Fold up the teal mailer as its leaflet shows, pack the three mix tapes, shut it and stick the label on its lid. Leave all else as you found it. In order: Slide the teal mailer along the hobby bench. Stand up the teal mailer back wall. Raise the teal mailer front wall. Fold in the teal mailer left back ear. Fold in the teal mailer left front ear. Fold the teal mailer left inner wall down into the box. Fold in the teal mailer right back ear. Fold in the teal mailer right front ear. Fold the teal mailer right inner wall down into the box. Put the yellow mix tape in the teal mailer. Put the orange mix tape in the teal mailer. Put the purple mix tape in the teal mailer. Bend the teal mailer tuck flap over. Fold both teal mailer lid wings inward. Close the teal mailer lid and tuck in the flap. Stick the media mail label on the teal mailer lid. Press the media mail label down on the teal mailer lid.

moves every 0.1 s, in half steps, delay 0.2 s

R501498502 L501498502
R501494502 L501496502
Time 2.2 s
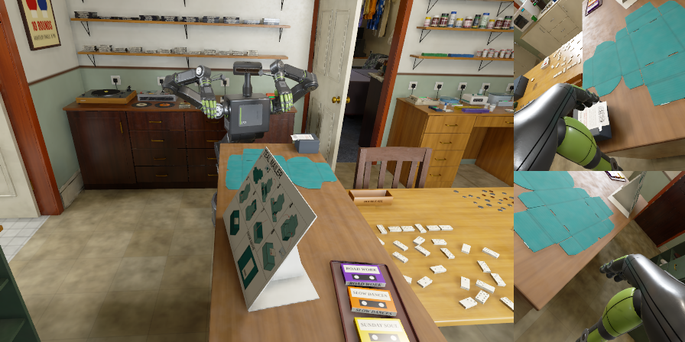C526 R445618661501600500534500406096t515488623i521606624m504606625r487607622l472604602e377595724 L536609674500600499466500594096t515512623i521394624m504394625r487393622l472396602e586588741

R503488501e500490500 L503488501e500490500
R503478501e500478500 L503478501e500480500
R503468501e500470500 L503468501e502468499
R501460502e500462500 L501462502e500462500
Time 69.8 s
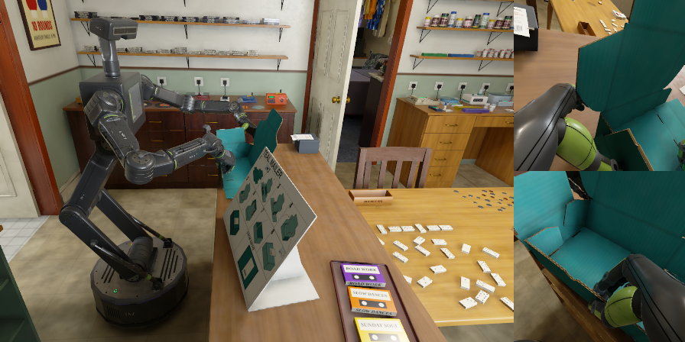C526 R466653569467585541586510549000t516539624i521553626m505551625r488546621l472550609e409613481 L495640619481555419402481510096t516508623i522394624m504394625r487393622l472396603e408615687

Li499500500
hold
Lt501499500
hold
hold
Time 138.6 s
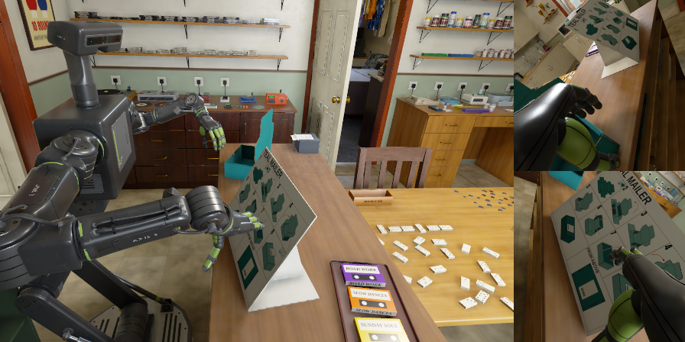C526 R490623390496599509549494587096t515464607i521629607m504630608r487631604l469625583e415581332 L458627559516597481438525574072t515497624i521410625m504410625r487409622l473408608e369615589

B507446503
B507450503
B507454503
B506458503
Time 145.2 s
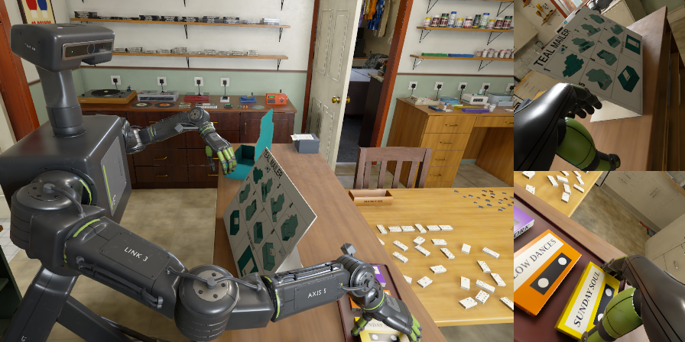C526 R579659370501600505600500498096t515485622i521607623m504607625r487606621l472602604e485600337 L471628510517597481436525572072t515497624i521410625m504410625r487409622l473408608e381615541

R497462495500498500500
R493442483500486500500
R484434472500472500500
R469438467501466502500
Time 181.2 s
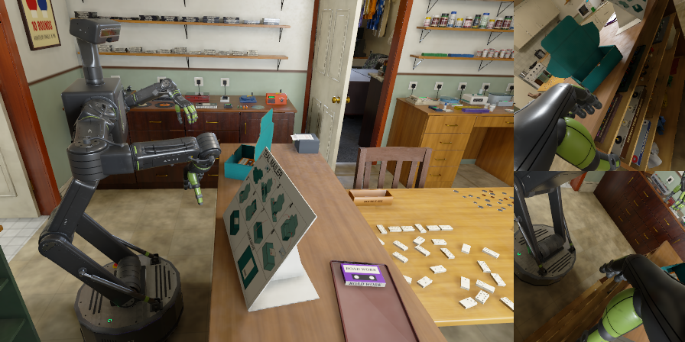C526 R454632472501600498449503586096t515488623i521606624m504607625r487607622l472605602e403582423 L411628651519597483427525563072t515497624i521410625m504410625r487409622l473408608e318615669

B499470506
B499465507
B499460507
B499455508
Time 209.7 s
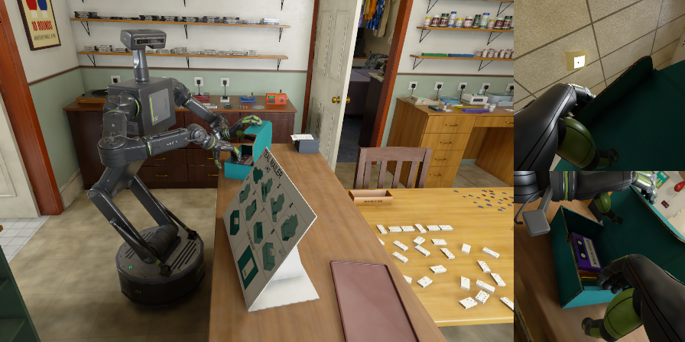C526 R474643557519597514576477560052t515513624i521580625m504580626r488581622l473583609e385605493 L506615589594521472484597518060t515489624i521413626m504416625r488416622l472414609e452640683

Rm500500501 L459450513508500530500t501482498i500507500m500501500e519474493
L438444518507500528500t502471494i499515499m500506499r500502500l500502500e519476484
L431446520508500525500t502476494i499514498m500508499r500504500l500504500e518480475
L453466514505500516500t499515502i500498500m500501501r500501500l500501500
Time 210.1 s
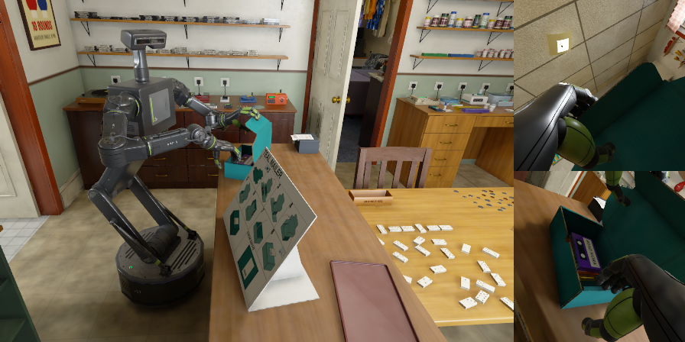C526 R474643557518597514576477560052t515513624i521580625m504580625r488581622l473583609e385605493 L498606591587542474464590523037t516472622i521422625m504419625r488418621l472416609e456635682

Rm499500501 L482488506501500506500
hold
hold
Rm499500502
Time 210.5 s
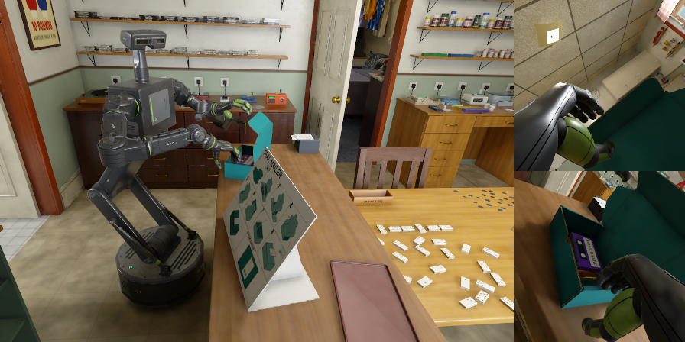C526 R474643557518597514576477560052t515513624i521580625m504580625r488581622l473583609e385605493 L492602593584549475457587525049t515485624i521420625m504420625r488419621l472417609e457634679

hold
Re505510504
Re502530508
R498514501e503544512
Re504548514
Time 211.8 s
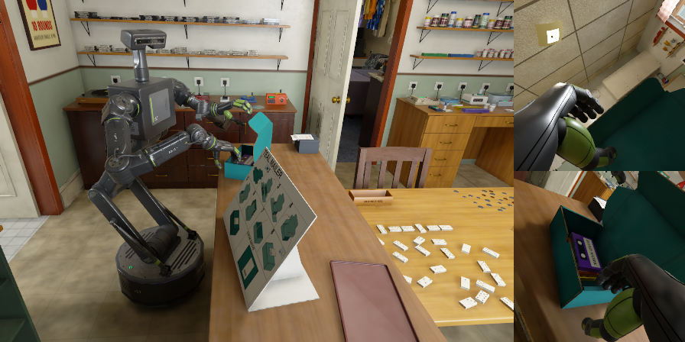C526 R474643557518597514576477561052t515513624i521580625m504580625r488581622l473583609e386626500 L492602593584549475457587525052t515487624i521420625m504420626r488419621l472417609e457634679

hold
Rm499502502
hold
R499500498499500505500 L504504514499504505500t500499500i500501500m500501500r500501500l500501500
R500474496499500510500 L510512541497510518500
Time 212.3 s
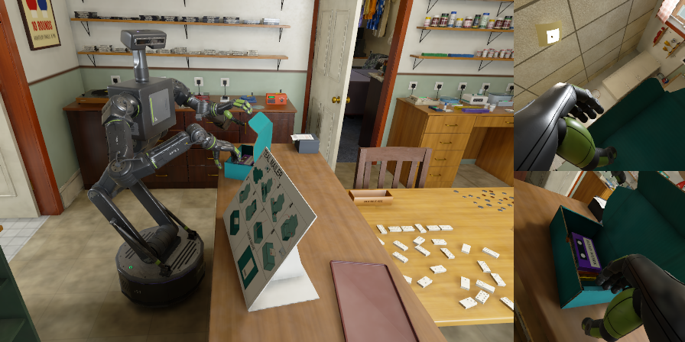C526 R474643557518597514576477561052t515513624i521580625m504580625r488581622l473583609e386629502 L492602593584549475457587525052t515487624i521420625m504420626r488419621l472417609e457634679

R503456489505504513500t500501500i500499500m500499500r500499500l500499500 L514518564495516526500t500498500i500502500r500502500l500501500
R507458480518506515500 L514518571491518528500t500499500i500501500e480482604
R508470467527508519500t500503500m500497498r500498500l500498500 L512518572492518530500t500497500i500501500m500501500r500502500l500501500
R511476459532508518500t500508500i500496500m500496499 L514520566492518530500t500493500i500503500m500503500
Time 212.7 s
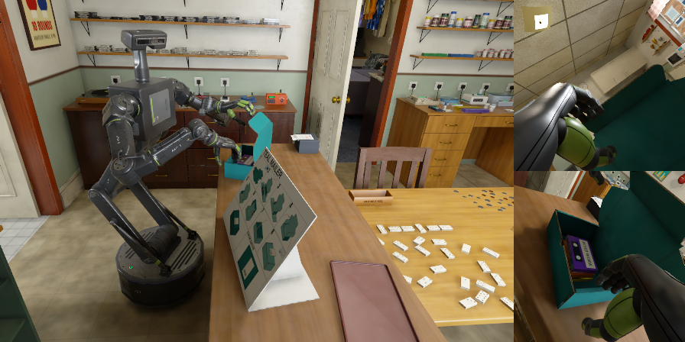C526 R474637554511597520579480558051t515514624i521579625m504580626r488581622l473582609e389626501 L495606604572560465446580527049t515485624i521421625m504421626r488421622l472418609e455632695

R511478459532510518500t500502500i500499500m500499500r500498500l500498500 L515522565492518530500t500497500i500502500m500501500r500502500l500502500
R511480459531510517500t501509499i500495500m500497500 L516522567492516530500t501492499i500506499m500503499
R512478461531508517500t500499500i500499500m500499500r500498500l499498500 L516520567492516530500t500502500i500501500m500501500l500502500
R512478461531508517500t500498500 L516522567492518530500r500501500
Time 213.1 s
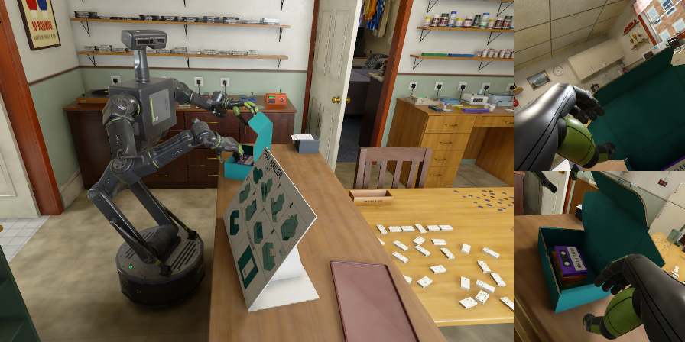C526 R476631546500591542586478547043t515519624i521577625m504577625r488579622l473580609e390625501 L498611617551572453433568531041t515480624i521424625m504423625r488423622l472420609e447625718

R510480462530510519500t499497500m500499500r500498500l500498500 L515522565492518530500t500503500i500499500m500501500r500502500l500502500
R510480462530510519500t500499500 L515522565490518531500t500501500
R512482465530512515500t500502500i500499500r500498500l500498500 L519518552487512529500t500498500i500501500
R516486472528516512500t501507500i500496500m500499500l500499500 L526508524478502522500t500493499i500504500m500502500l500501500
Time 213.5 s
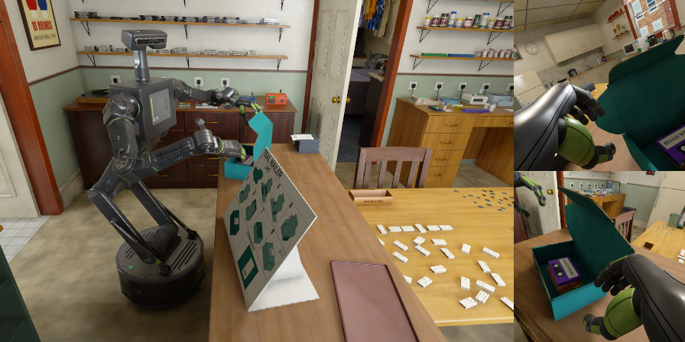C526 R479627538492578563591480536043t515518624i521576625m504576625r488577622l473578609e392624502 L501617631527578444424553538042t515482624i521425625m504425625r488424622l472422609e436612734

R519490482525520506500t500502500i500499500r500498500l500499500 L530504499473494521500t500497500i500501500m500501500r500501500l500501500e506508494
R523494491523526503500t500509498i500495499m500496499l500499500 L532504491472492519500t501491499i500505500m500503500
R523498496522530501500t499498500i501500500m500498500l500498500 L532502491472490519500t500501500i500501500m499500500r500502500l500502500
R524496497521532499500 L531504493472490519500t500503500i500499500m500501500
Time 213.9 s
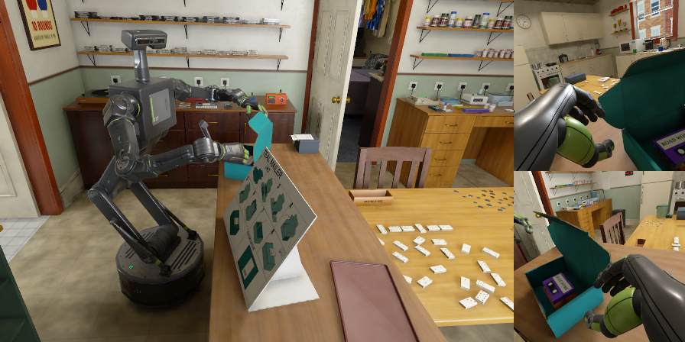C526 R483624534499563577596480518035t515523624i521573625m504574625r488575622l473577609e392626503 L507618633516570431416546527034t515476624i521428625m504426625r488425622l472423609e436611735

R524496497521532497500t500496501i500501501r500499500 L529504494471490517500t499504501i500499500r500502500
R525496499521532497500l500499500 L531504493471490517500m500501500
R523498500521530499500t501502500r500498500l500499500 L530504492472492519500t500499500l500501500
R525496499521530499500t501508499i500496499m500498500l500499500 L531504493472492519500t501492499i500504500m500502500
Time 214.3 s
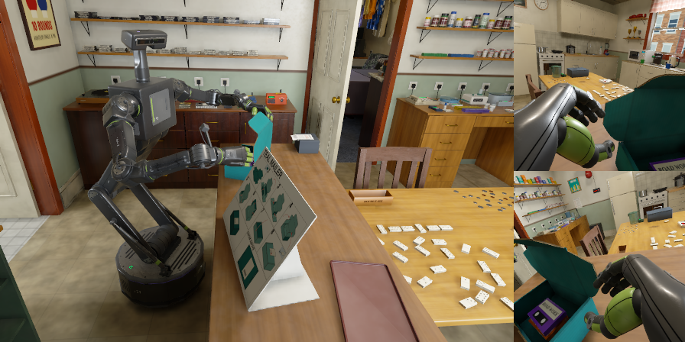C526 R490623534518550584597478492037t515521624i521573626m504573625r488574622l473575609e387632504 L514619631512556418408538512036t515478624i521428625m504427625r488427622l472425609e438617731

R525496499521530499500t500502500i500497500m500499500r500498500l500498500 L531504493471490517500t500497500i500501500m500501500r500501500l500502500
R523496500521530499500t500507499i500494499m500498500 L530504492472490519500t500492499i500504500m500502500
R524496502521532499500t500499500i500499500r500498500l500498500 L530504492472490519500t499503500i501500500r500502500
R524498502521532499500t500498500i500501500e491506501 L530504492471490517500
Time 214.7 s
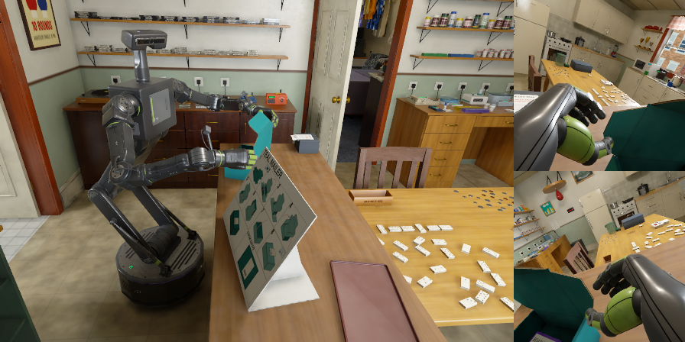C526 R496622533535539585594481470030t516526624i521570625m504572625r488572622l473574609e385635505 L520619629511541409404527501029t515474624i521430625m504429625r488428622l472426609e439622727

R519498500518524499500m500499500e496502500 L524504493478494513500t500505501i500499500
R509496499509512499500 L512500497488496507500
R501496502503504501500t500499501
hold
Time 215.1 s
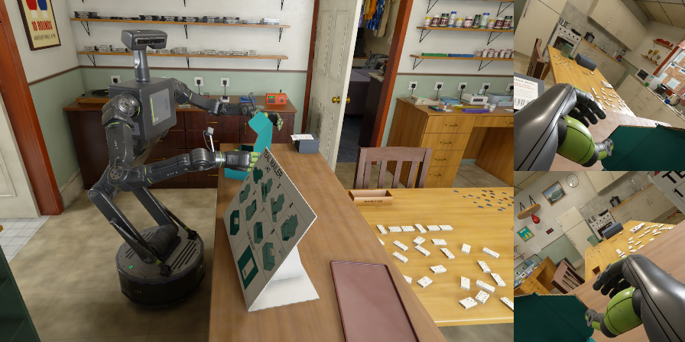C526 R502622533552527581585486450031t515524624i521570625m504570625r488570622l473572609e383636506 L526620627512525404401514491031t515477624i521431625m504430625r488430621l472427609e441629721

L496496500
R497498499
R499498510499502498500t500504499i500499500r500499500l500498500 L496498489t500497499i500501500r500502500l501503500
R500500535500508496500t500508498i500497499m500498499 L491498466500502496500t501490498i500504499m500502499
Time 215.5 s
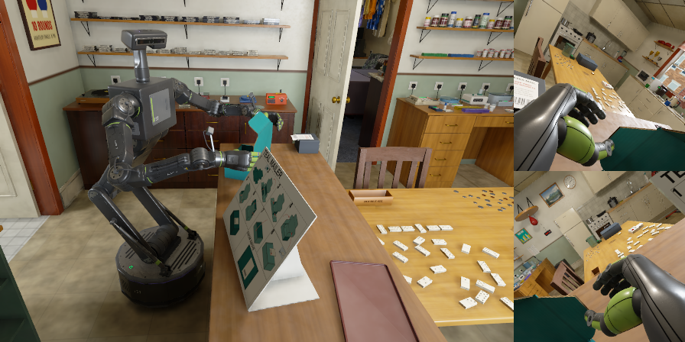C526 R501622533552527581585487449031t515524625i521570625m504570625r488570622l473572609e383636506 L526620627513524404401514491032t515477624i521431625m504430625r488430621l472427609e441629721

R503498556500510496500t500504499i500499500m500499500r500496500l500496500 L486498448t500497500i500501500m500501500r500504500l500504500
R508498560t501513497i500494499m500497499 L486498445t501488497i500506499m500503499
R510498548t502523492i500488497m500494498 L489498458t499502501i500501501m500502501
Rt499497501i500499500m500498500 Lt500494499i500503500m500502500
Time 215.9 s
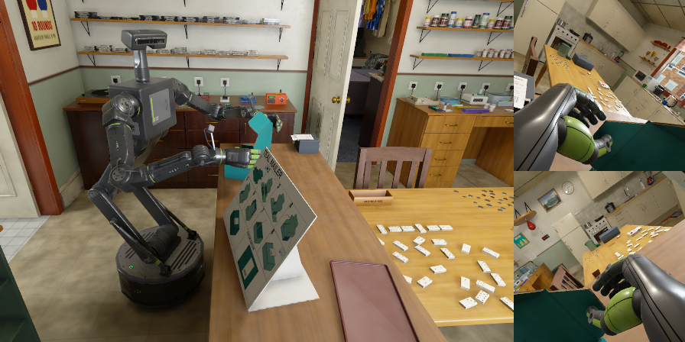C526 R503622543557526578582485445022t516531623i521567625m504568625r488567622l473569609e384640509 L524620618512524404402516492022t516470623i521434625m504431625r488433621l472431609e442635713

R499496505t500497502i500500501r500497500l500496500 L495498496t499505502i500499501m500502501
Rt499483505i500506502m500501502r499500500l499500500
R498498501t500498502i500498501m500497501r500495500l500495500 Lt500499501i500504500m500504500r500505500l500505500
Rt500501501i500497500m500496500r500495500l500495500 Lt500496500i500506500m500505500
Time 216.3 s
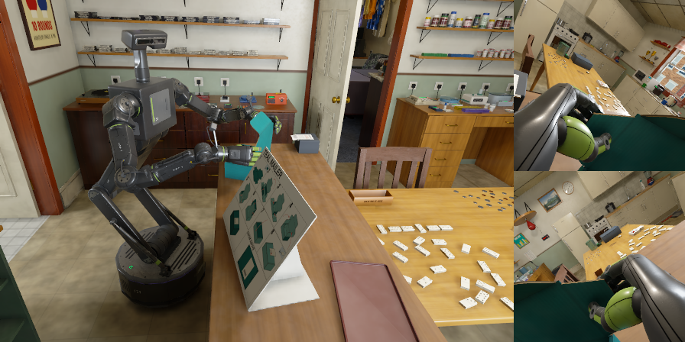C526 R504622546557527578582485445017t515534623i521564625m504566625r488565622l472566609e386641511 L524620615512524404402516492021t515470624i521435626m504434625r488434621l472431609e443637711

Rt500505500i500495500m500495500r500495500 Lt500495500i500506500m500505500r500505500l500505500
Rt500505500i500495500m500495500r500495500l500495500 Lt500496500i500505500m500505500r500505500l501505500
Rt500504500i500496500m500495500r500495500l500495500 Lt500496500i500506500m500505500r500505500l501505500
Rt500504500i500495500m500495500r500495500l500495500 Lt500496500i500506500m500505500r500505500l500505500
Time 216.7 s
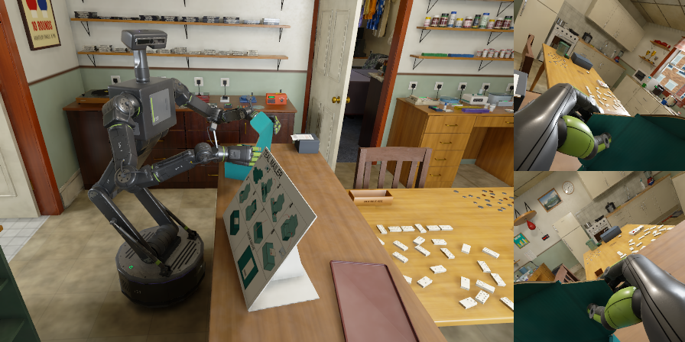C526 R504622546557527578582485445010t515535624i521560625m504561625r488559622l472561609e386641511 L524620615512524404402516492010t515465624i521441626m504440625r488440622l472438609e443637711

Rt500505500i500495500m500495500r500495500l500495500 Lt500496500i500506500m500505500r500505500l500505500
Ri500495500m500495500r500495500l500496500 Lt500496500i500505500m500505500r500505500l500505500
Rt499500500i500495500m500495500r500499500l500499500 Lt500496498i500505498m500501499r500507500l500507500
Rt501512496i499494498m500498499r500498499l501499500 Lt502483493i499511495m500503498
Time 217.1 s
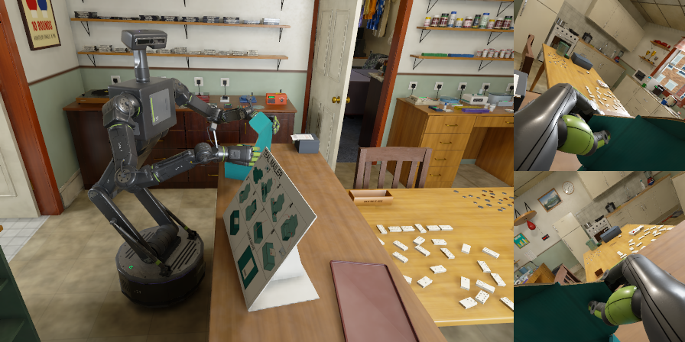C526 R504622546557527578582485445001t515538625i521555626m504554625r487553622l472555609e386641511 L524620615512524404402516492001t515462625i521446627m504446626r488447622l472444609e443637711

Rt503526489i499488494m501496497r500496498l501498499 Lt504470485i498516492m500506496
Rt505536481i499483491m501493495r501495498 Lt505463481i498517491m501507496
Rt504534482 Lt505466482r501505497
Ri500481491m500492496r501495498l500499500 Lt505468484i501519491m501507497r501507497l501502499
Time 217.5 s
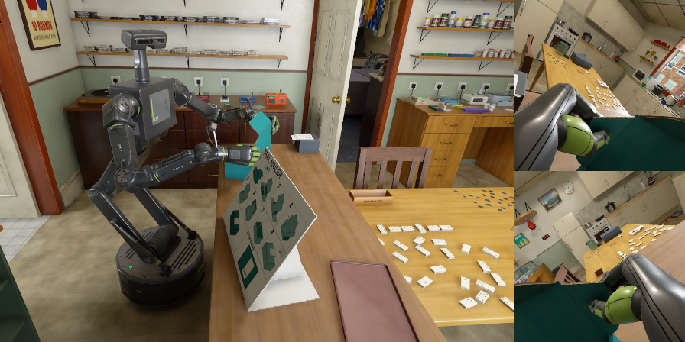C526 R504622546557527578582485446000t516540624i521554626m504553625r487552622l473554609e386641511 L523620615512524404402516492000t515461624i518449626m504449624r488450622l472449609e443637711

R494498501500506500500i503480491 L493498500499494498500t503469484r501506497
R487498505502520499500 L487498498499482498500
R484496509502532499500i498480491 L483498498498470501500
R483496510502538499500 L481498500498464501500
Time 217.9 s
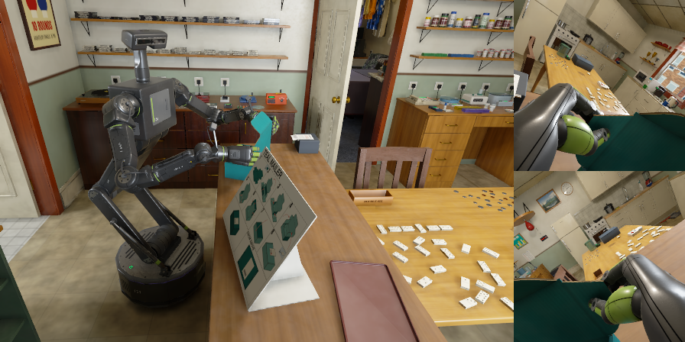C526 R503623546561527574579484441000t517542624i521554626m504553625r487552621l473553609e385645514 L523620615518524405402517486000t516460623i520447626m505449624r488451622l472450609e440642708

R484496509502538496500 L480500498498462501500e457568416
R487498510502538496500 L482500497497462502500e459558410
R487498510503538498500e507544595 L484500496497462502500e460550405
R487498510502538499500e508532581 L485500495497462502500e463540410
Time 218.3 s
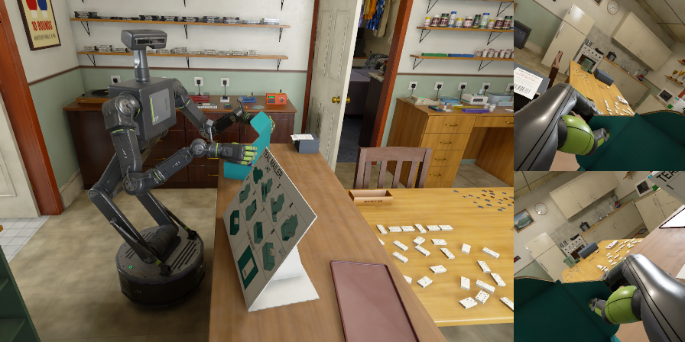C526 R501623548579525556560484422000t517541624i521554626m504553625r487552622l472553609e385659534 L520620615542523412409516461000t516460624i520448626m505449624r488451622l472450609e431656691

R489498509502530499500e506520561 L485502495497462502500e470526422
R493496504502516499500e503508533 L484502493498462501500e478516434
R497496499502506499500t502532482l500498500e502502511 L486502492498462501500e486508441
L488502491497462502500e492504447
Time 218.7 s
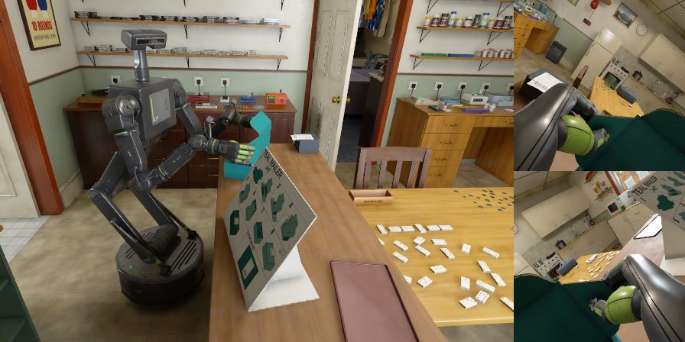C526 R500623549589525539543485411000t517541624i521553626m504553625r487552622l472553609e387663546 L518620614564522427423515438000t516460624i520448626m505449624r488450622l472449609e425663675

L487502489497462502500e500498449
Rt502533483l501497499 L487502489497462502500e507494452
L489502490496462500500e512490453
L491502489496464500500e518486455
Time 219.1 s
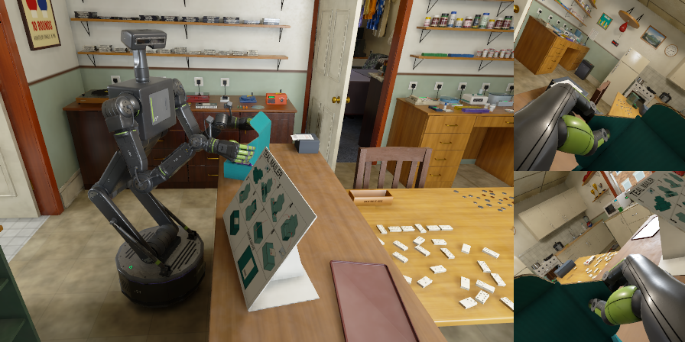C526 R500623549589525538543485411000t516541624i521553626m504552624r487552622l472553610e387663546 L515620613581522446443514419000t516460624i520448626m505449624r488450622l472449609e425662665

L490502487497464502500e523480456
L492502486497462502500e529474455
Rt501533483i498482491m501494497l503497499 L495502487497462502500e531470454
R497498499 L495502487497462502500e533468453
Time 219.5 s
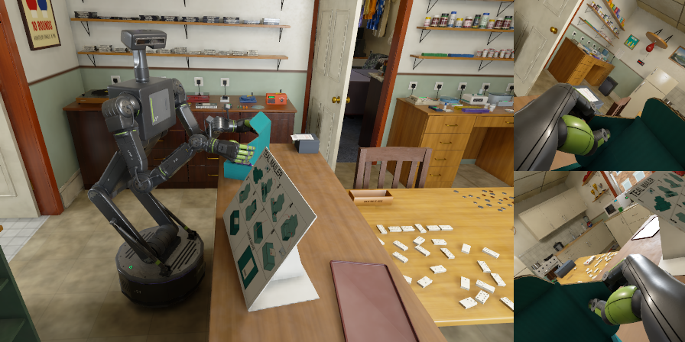C526 R500623549589525538543485411000t516540624i521553626m504552624r487552622l472552609e387663546 L514620611593521469466513407000t516461624i520449625m505449624r488450622l472448609e429658655

L496502493497474499500e531472477
L502502503497502499500e522492522
L506500515498522501500i499517492m500507496r501507496l500503499e510508552
L507500519501530502500
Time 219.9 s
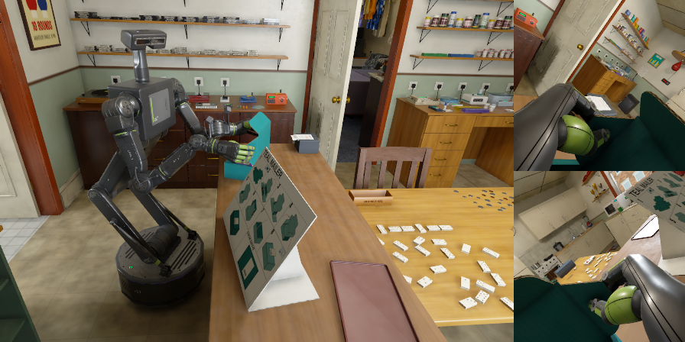C526 R500623548589525538543485411000t516540624i523552625m505552625r487552622l473553610e387663546 L513621609596521483480512403000t516461624i520449625m505449624r488450622l472448609e435654652

L508500518500532500500e503510568
L510500517500532500500e509504574
L510500517500532500500e508502572
L509500516500532500500e504500570
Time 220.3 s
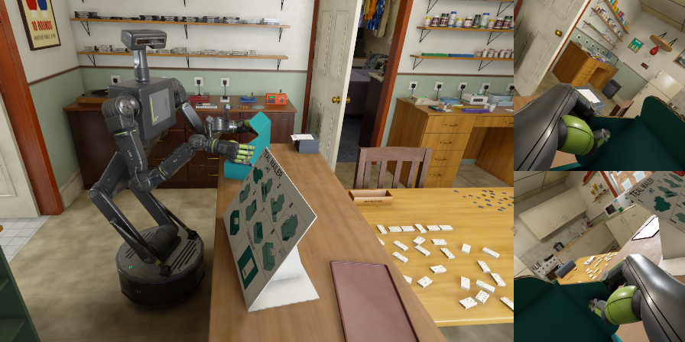C526 R500623549589524539543485411000t516540624i523553625m505552625r487552622l473553610e386663546 L514620611591521464461513409000t516461624i520449625m505449624r487450622l472449609e435656662

L509502516500530500500
L512502516501530502500
R498498504500508500500 L512500516501532502500
R494498510502522499500e507508543 L514500515501536502500
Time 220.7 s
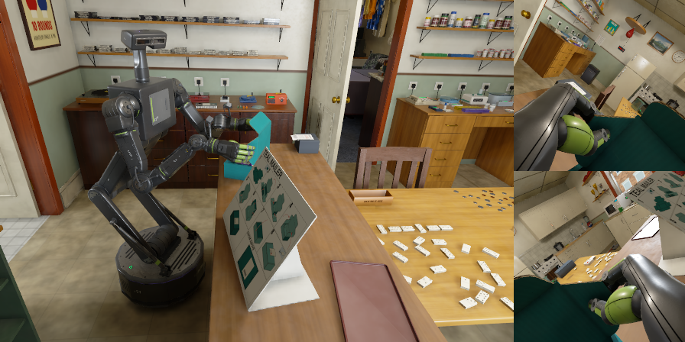C526 R500623549589525539543485411000t517540624i523553625m505552625r487552622l473553609e387663546 L516620613580521444441514421000t516461624i520448625m505449624r487450622l472449609e436656677

R490500515502534499500e510508557 L515502514501538502500
R490498518502538499500e514504559 L515502514500536500500
R491498517502538499500t500533483i497481491l503497499e518500554 L512500512500530500500
R495498515502536496500e522496541
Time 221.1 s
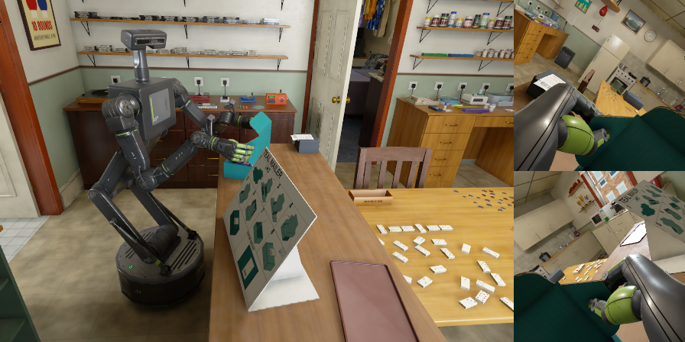C526 R499623550594524523527485405000t517540624i523553625m505552625r487552622l473552609e388664553 L518620614562522425422515439000t516461624i520448626m505449624r487451621l472450609e438652692

R495498512502534496500e524492530 L500500504501504502500
R494498510502532499500e529490522 L499500503
R495498512502532499500e533486520
R497498511503534498500e538482517
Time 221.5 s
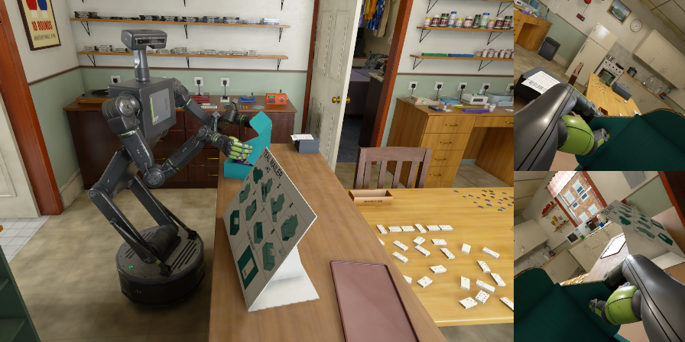C526 R498623553597523496499485401000t516540624i520553625m505552625r487552622l473553610e394663563 L519620615554522419416515448000t516460624i520448626m505449624r487451621l472450609e439648700

R497500511503534498500e541478515 Lt502468484m500508496
R498500513502532499500e543476514
R500500512502532499500e545472513
R502500511503532498500e546468515
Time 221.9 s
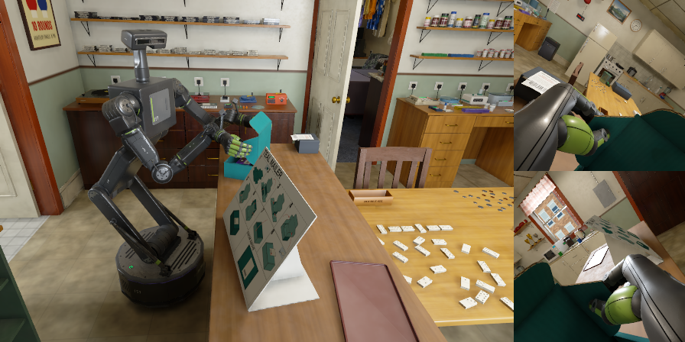C526 R498623555593523473476486404000t516540624i520552625m505552625r487552622l473553610e402659566 L519620615554522419416515448000t516461624i520448626m505449624r487451621l472450609e439648700

R501498506503520498500t500519492i500490496m500497499r501497499l501498499e535476500 L497500502500492500500t501481493i500510496m500504498r501503498
R499498494502496499500t500502500i500499500m500499500r500499500l500499500e509494464 L487502501498478501500t500498500i500501500m500501500r500501500l501500500
R495498484500478500500t500498500i500502500m500502500r500502500l500502500e487506438 L482500501499474503500t500502500i500498500m500498500r500498500l500498500
R494498482500470500500t500497500i500504500m500504500r500504500l501503500e473512439 L486500499501484502500t500503500i499496500m500496500r500496500l499497500
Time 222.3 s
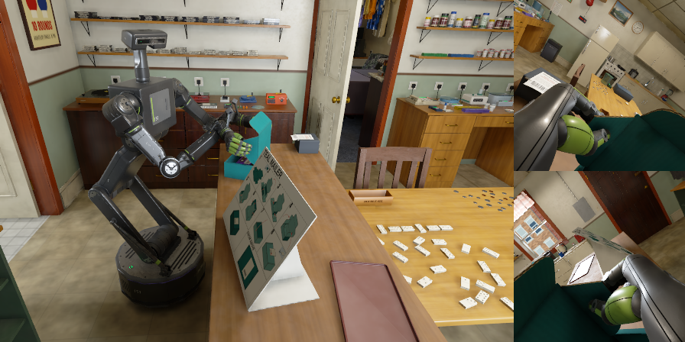C526 R498623557589523460463486408000t516540624i520553625m505553625r488552622l472554610e408655567 L519620615558522421418516444000t516462624i521448626m505449624r487451621l472450609e438649699

R498498485500468500500t500501499i500501500m500501500r500501499l501500500e472510440 Lt499508499i500488500m500490500r500487500l499489500
R497498488500466500500t500500499i500502500m500502500r500502500l501501500e474502429 Lt499516499i500481499m500484501r500485500l500480500
R497496488498468501500t500491500i500510500m500510500r500512500l502514500e473496423 Lt499511500i500486499r501490499l500484500
R495498484498468501500t499489500l501513499e471496431 Li500494500m499492501r500491500
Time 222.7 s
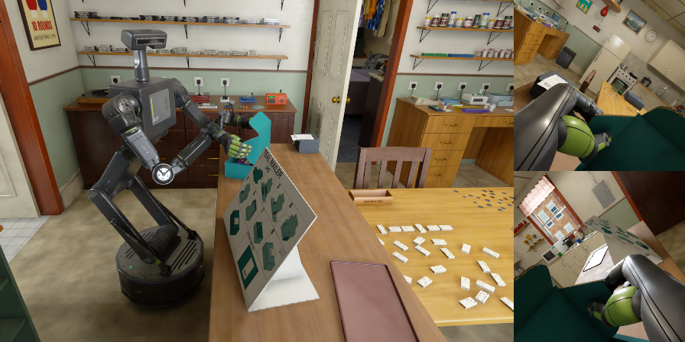C526 R498623554596523484487486402004t516536624i520556626m505555625r487555622l472556610e402656550 L517621616565522427424515436018t515471624i521436626m505438624r487439622l472438609e437652693

R495498487499474503500t499492500i501508500l501508499e472498449 Ll501496500
R496498493500486500500t500498500l500503499
Rm500501500l499501500
R498498501500500500500
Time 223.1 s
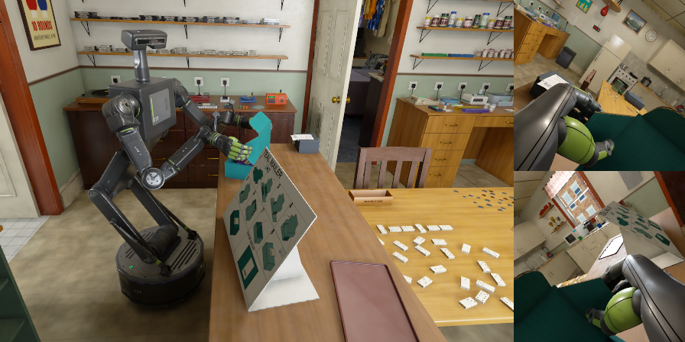C526 R497623552597523501504486401024t515527624i520566626m505565625r487567622l473568609e397656539 L517620615565522427424515437031t515477624i521430626m504431625r487430622l473428609e437652693

hold
hold
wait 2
R497498499 L496496498
hold
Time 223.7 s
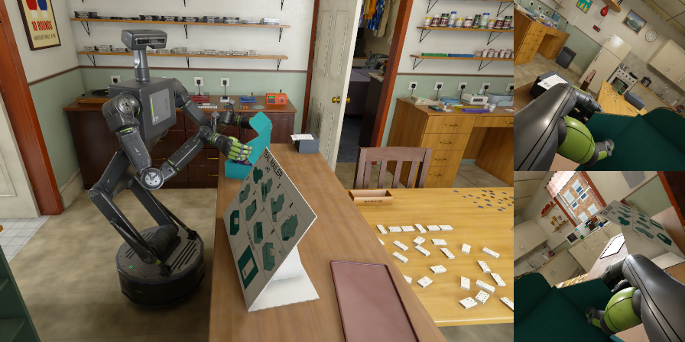C526 R497623552597523501504486401023t515528625i521566626m505566625r487567622l472569610e397656539 L517621616565522427424515437031t515477624i521430626m504431625r487430622l473428609e437652693

hold
hold
R496498493500488500500t500496500i500504500m499504500r500503500l500503500 L497496499
R494496485498474501500t500494500i500505500m499506500r500505500l500505500 L497496502500502500500t500505500i500495500m500494500r500494500l500495500
R484496477498466501500t500490500i500509500m500510501r500509500l500509500 L485496518504508502500t500507500i500493500m500492500r500492500l500493500
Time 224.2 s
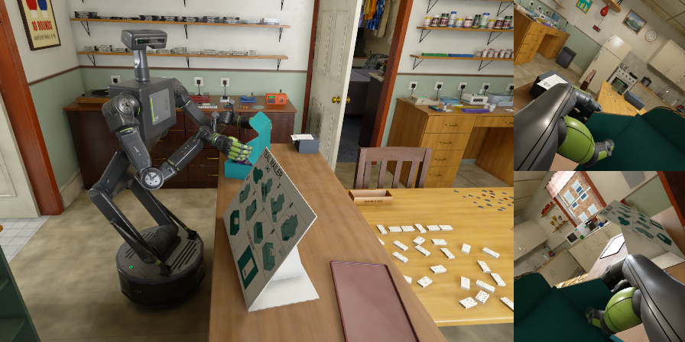C526 R497623552597523502506486401024t515528625i521566626m504566625r487567622l472569610e396656537 L517620615565522427424515436031t515477624i521430626m504431625r487430622l473428609e437652693

R475498473499462503500t500496500i500504500m500504501r500504500l500504500e444474412 L476498535510516506500t500504500i500495500m500495500r500495500l500496500
R473496474496464509500t500494500i500506500m500506500r500506500l500506500e448460408 L479496540514522508500t500505500i500495500m500496500r500496500l500496500
R474494476490468515500e459448415 L490496534517528509500t500505500i500496500m500496500r500496500l500496500
R480494477488470519500t500495500i500505500m500505500r500505500l501505500e464438419 L495494531519530509500t500504500
